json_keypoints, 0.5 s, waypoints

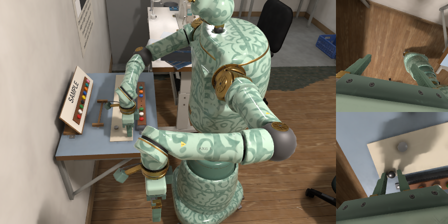R 437 86 874, -1 0 -100, -3 -100 0, 28. L 365 546 1057, 0 0 -100, 0 -100 0, 110. Base. Camera 400 966 1712, -11 -76 -64, -99 12 3
{"right": {"points": [437.4, 86.7, 994.1, 437.5, 110.5, 874.0, 436.0, 62.0, 874.2]}, "left": {"points": [364.7, 546.0, 1176.6, 364.7, 480.9, 1056.7, 364.6, 610.9, 1056.6]}, "base": [0.0, 0.0, 0.000]}

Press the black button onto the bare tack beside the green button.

{"right": {"points": [437.9, 87.1, 998.1, 437.7, 96.9, 878.1, 437.0, 76.5, 878.1]}, "left": {"points": [364.7, 545.9, 1176.5, 364.7, 480.9, 1056.5, 364.6, 610.9, 1056.5]}}
